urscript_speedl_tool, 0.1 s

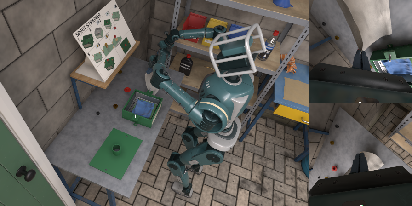R 127 1050 1375, -42 89 16, 80 29 52, 2. L 50 1051 1160, -41 90 17, 38 34 -86, 2. Base. Camera 1228, 7 76 64, 100 -9 0

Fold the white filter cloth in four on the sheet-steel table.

speedl(in_tool([0.036, -0.034, 0.117, 0.00, 0.00, 0.00]), a=5) # right
rq_move(254) # right
speedl(in_tool([-0.036, -0.037, 0.108, -0.05, -0.02, -0.09]), a=5) # left
rq_move(243) # left
set_base([0.000, 0.000, 0.00])
